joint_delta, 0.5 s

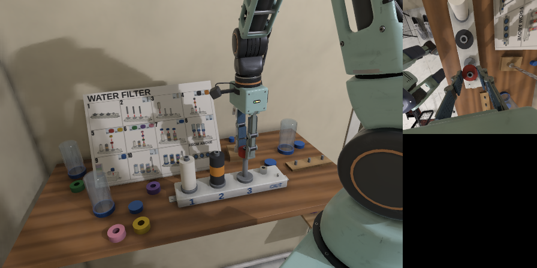R joints -1 17 -28 126 11 40 -100, 373 -150 1000, 0 0 -100, 91 -41 0, 40. Torso joints 414. Base. Camera 0 335 1367, 67 -58 -47, -68 -74 -5

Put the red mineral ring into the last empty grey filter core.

R541598541521593390419491 B500500500
